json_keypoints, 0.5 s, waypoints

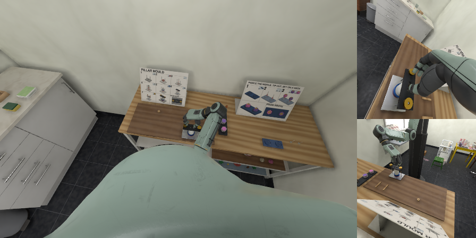R 516 -183 176, 3 3 -100, 56 83 4, 38, tips 19 28 149, 30 85 150, 8 84 150, -13 49 79. Camera 97 -13 979, 51 -10 -86, -19 -98 0
{"arm": {"points": [512.9, -186.8, 295.5, 500.4, -206.7, 174.4, 532.3, -158.9, 176.9], "thumb": [19.0, 27.8, 148.8], "index": [30.4, 84.6, 149.9], "middle": [8.2, 84.3, 149.8], "ring": [-13.5, 48.6, 79.3]}}

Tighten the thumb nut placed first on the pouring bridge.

{"arm": {"points": [500.9, -225.4, 296.1, 490.2, -246.4, 174.9, 517.4, -195.1, 177.6], "thumb": [19.1, 27.7, 148.8], "index": [30.3, 85.1, 150.5], "middle": [8.2, 84.9, 150.5], "ring": [-13.5, 48.6, 79.1]}}
